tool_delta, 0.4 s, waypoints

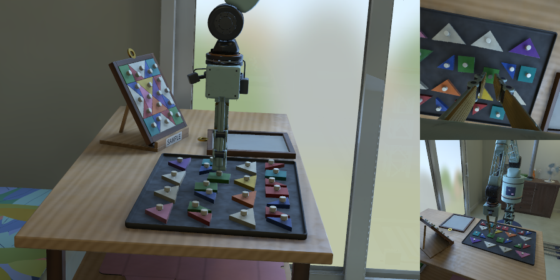R 44 475 1674, 0 100 0, 5 0 100, 25. Camera 1293, 1 25 97, 100 -4 0

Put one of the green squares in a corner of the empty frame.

R500500519500500500500
